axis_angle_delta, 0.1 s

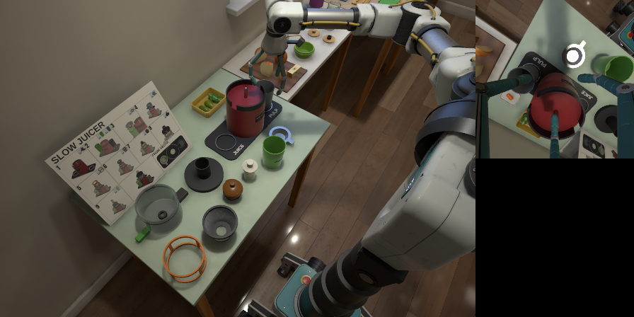R 574 -357 231, 1 -1 -100, -15 99 -1, 95, tips 0 -54 199, 47 27 200, -47 27 200. Base. Camera 105 367 990, 37 -43 -82, -76 -65 0

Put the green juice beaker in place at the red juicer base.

position: -5.0 5.1 -1.9; rotation: 0.12 0.10 0.99 3.5; gripper: 9.5; thumb: 0.0 0.0 0.0; index: 0.0 0.0 0.0; middle: 0.0 0.0 0.0
base: 0.0 0.0 0.0
